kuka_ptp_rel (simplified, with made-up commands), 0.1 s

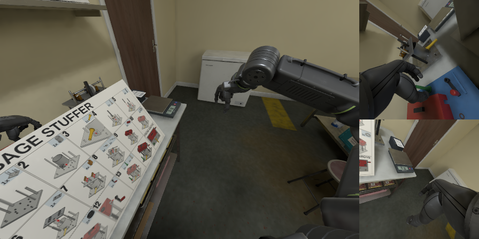R joints 109 69 -88 119 78 -80 50, 493 -271 263, 0 1 -100, 100 0 0, 38, tips 13 5 105, 13 74 105, 6 36 62, -9 34 55, -18 33 50. L joints 115 78 -108 99 82 -55 2, 549 426 202, 12 18 -98, -95 30 -6, 34, tips 13 -16 104, 20 -62 105, 5 -62 105, -8 -34 56, -18 -33 50. Torso joints 654. Base. Head -13 40. Camera 136 -19 533, 74 -18 -64, -23 -97 0

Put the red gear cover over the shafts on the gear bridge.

R: PTP_REL {A1 -0.03, A2 -0.07, A3 0.03, A4 -0.01, A5 -0.02, A6 -0.02, A7 0.06}
R: GRIP(37.6)
L: PTP_REL {A1 0.29, A2 -0.02, A3 -0.31, A4 -0.02, A5 0.06, A6 0.04, A7 -0.02}
L: GRIP(33.1)
